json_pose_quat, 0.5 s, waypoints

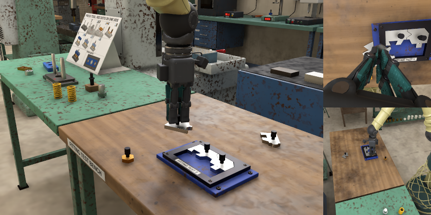R 625 -420 107, 0 0 -100, -59 -81 0, 9. Camera 11 -863 406, 73 59 -35, 63 -78 -1
{"arm": {"position": [0.625, -0.420, 0.107], "rotation": [0.001, 0.951, -0.310, 0.000], "gripper": 0.009}}

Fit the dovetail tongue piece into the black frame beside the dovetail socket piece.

{"arm": {"position": [0.596, -0.469, 0.080], "rotation": [0.003, 0.872, -0.489, -0.002], "gripper": 0.000}}
